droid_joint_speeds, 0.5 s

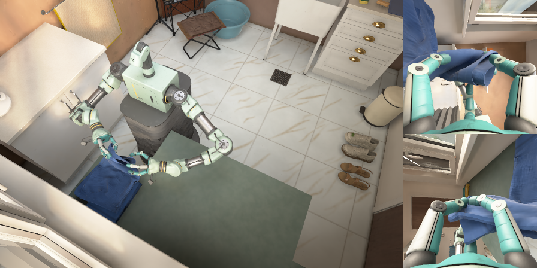R joints 66 20 -46 121 -148 69 27, 515 96 1053, 48 86 -19, -39 1 -92, 4, tips 0 -11 145, 10 1 143, -5 8 142. L joints 73 73 -90 118 30 30 -118, 489 174 976, 45 -88 15, 39 34 86, 81, tips 0 49 146, 42 -24 147, -42 -24 146. Torso joints 220. Base. Camera 755 736 2183, -43 -24 -87, -48 88 0

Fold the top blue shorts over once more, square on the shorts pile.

[0.00, 0.00, 0.00, 0.00, 0.00, 0.00, 0.00, 0.84, 0.000, 0.000, 0.000, 0.000, 0.000, 0.000, 0.000, 0.000, 0.000, 0.02, -0.01, 0.00, -0.02, -0.01, 0.00, 0.03, 0.55, 0.000, -0.017, -0.002, -0.022, 0.012, -0.004, 0.022, 0.014, -0.004, 0.000, 0.000, 0.000, 0.000]
